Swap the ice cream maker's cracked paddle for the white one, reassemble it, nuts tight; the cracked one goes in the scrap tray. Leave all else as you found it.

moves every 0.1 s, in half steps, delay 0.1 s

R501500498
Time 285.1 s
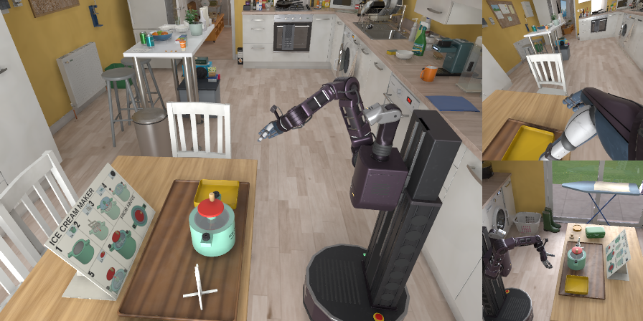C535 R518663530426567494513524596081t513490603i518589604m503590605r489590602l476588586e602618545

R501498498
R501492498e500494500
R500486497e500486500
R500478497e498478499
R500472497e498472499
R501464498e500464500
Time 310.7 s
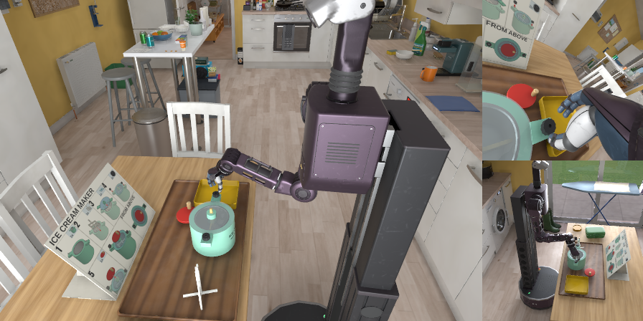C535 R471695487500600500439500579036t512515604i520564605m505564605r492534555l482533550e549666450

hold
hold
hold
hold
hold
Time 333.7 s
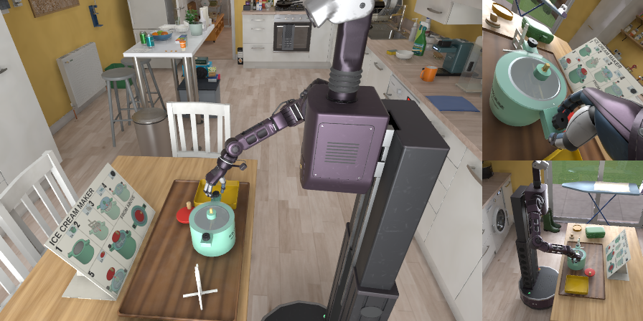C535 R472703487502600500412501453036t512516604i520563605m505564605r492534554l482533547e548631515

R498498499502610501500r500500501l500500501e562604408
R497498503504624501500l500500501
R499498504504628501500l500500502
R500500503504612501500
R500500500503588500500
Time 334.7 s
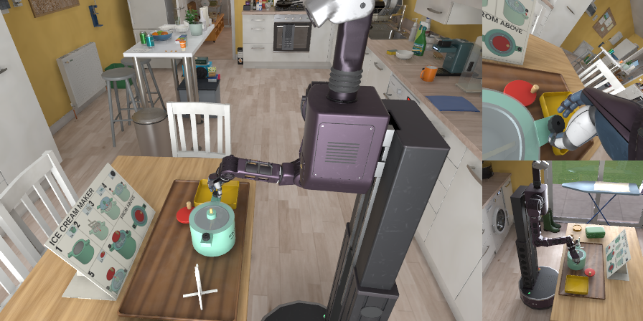C535 R471702488498600499450500587035t512516605i520564605m505563605r492534555l482533550e553665467

R504502493501530496500e468498426
hold
hold
hold
R500500497
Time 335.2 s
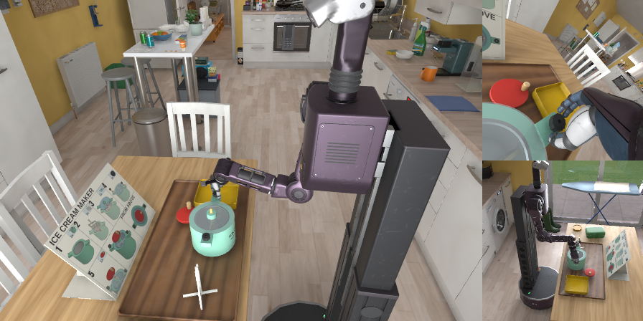C535 R472703488500600500467500594035t512516605i520564605m505563605r492534555l482533550e546666449

hold
hold
R500500500
hold
hold
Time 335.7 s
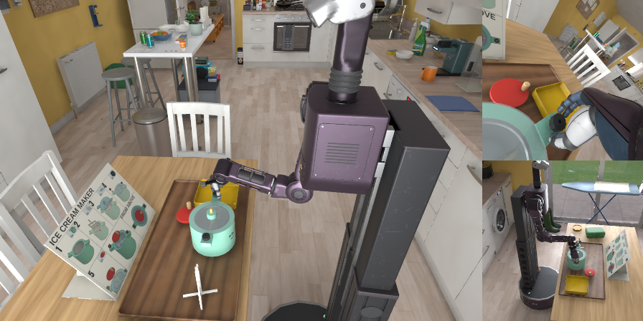C535 R471703488500600500467500594035t512516605i520564605m505563605r492534555l482533550e545666449

hold
Rt500505500i500495500m500495500
R498500496500498500500
Rt500505500i500495500m500495500
R498500496t500505500i500495500m500495500
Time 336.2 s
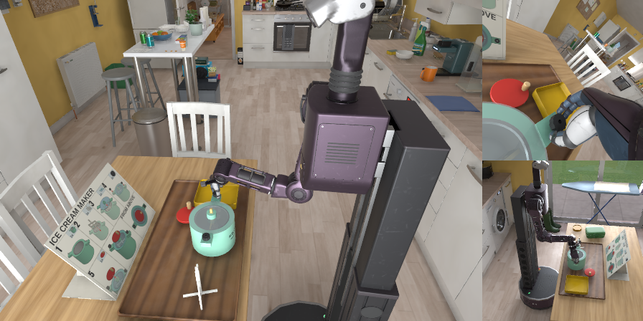C535 R471703487500600500466500594027t512519605i520559605m505559605r492534555l482533550e545666449

R500498497502498501500t501500500i500495500m500495500
Ri500499500m500495500
R500500497500498500500t501504499i500498499m500499499
R500500497500496500500t501512498i499496499m500498499r500500499l500500499e505502512
R500500497500478500500t501514497i499494499m500496498r500500497l500500498
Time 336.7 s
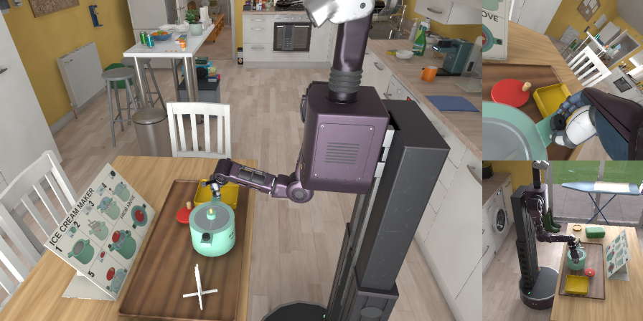C535 R471703487500600500465500594023t513520605i520557605m505556605r492534555l482533550e546666449

R498498499500454500500t500512497l501500498
R500498500500420500500i500493498m500494498l501500498
R500500500500394500500t500512497r500500498l501500498
R500498500499380502500t500514496i499493498m500493498r500500498l500500498e561466648
R498498499499378502500t500516495i499493498m500493497r500500498l500500498
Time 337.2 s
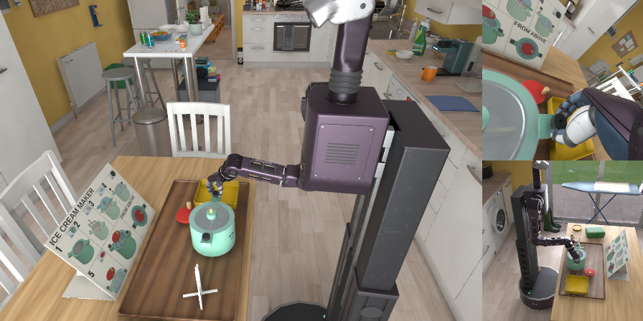C535 R471703487500600501418500558021t513522605i520556605m505555605r492534552l483533547e556666463

R500498497497376500500r500500498l500500498
R500498497498376499500i499492498r500500498
R501498498498376499500t501515496m499492497r500500498l500501498e460412626
R502498501497378500500
R502498501497378500500
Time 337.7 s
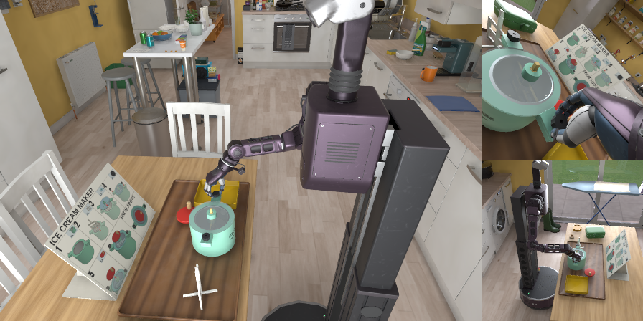C535 R471703487501600501410501456020t512523604i520556605m505556605r492534549l482534544e557648500

R500498500499378502500r499501499l500501499
R500498497499374502500e396478496
R500498497497380500500e388462497
R500496500498400499500e398454500
R500496500501426498500r500501499e423460498
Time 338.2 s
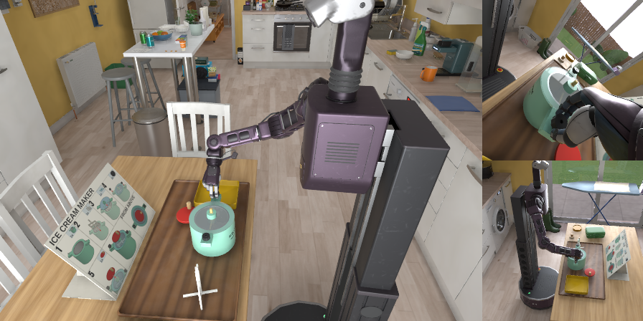C535 R471703487500600500492500400020t512523604i520555605m505555605r491534548l482535543e535639506

R500496500500458500500
R502498501500484500500
hold
hold
R501498498t500507498i499496499m500496499
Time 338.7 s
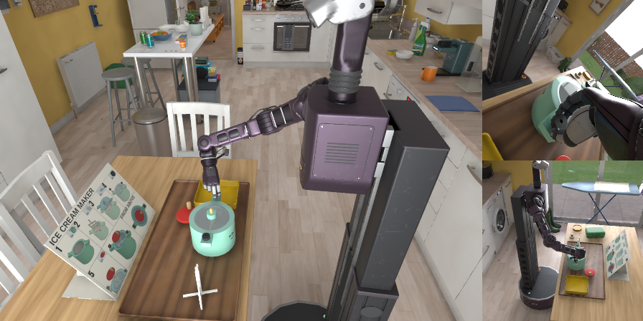C535 R471703487500600499518499402020t513523604i520556605m505556605r491535547l482535543e524634505

R501498498502506501500t500499500i500499500m500499500e504492508
R501498498502526501500t500498500i500502500m500502500e520492517
R501498498500550500500t500496500i500504500m500504500
R503500500500582500500t500493500i500507500m500507500r500500501l500500501
R502500501500606500500t500494500r500499505l501498502
